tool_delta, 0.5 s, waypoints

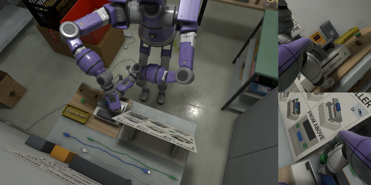R -180 978 391, 0 100 0, 31 0 -95, 17, tips 16 25 124, 16 70 125, 7 45 63, -10 43 56. L -200 1034 497, -36 85 -38, 58 53 62, 60, tips 15 -10 124, 24 -84 125, 6 -85 125, -10 -40 66. Base. Camera 1086, -5 89 45, 100 6 0

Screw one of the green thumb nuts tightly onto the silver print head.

R499502498500500434499t500499500i500498500m500500502r500499502 L499500500500500500499t500500500i500500500m500502500r500500500 B500500500
